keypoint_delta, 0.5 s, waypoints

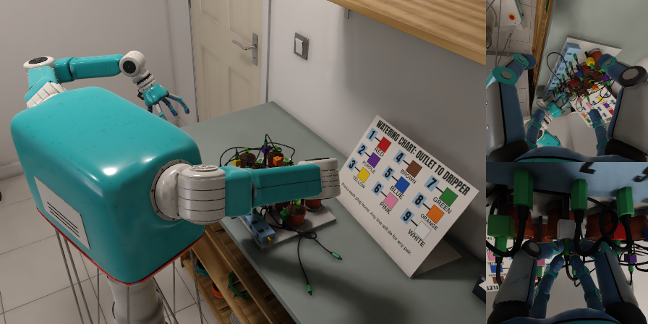R 77 901 1073, 62 58 53, -14 -58 80, 15, tips 0 -15 123, 14 0 123, 0 14 123, -15 0 123. L -236 766 1293, 52 84 -16, 1 18 98, 99, tips 0 56 123, 56 0 123, 0 -56 123, -56 0 124. Base. Camera 1003, 0 59 81, 100 0 0

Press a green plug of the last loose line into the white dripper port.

R495488496501502497500497504t500499500i507500501m500502500r498500500 L500500500500501504500499495t500500500i500500500m500500500r500500500 B500500500
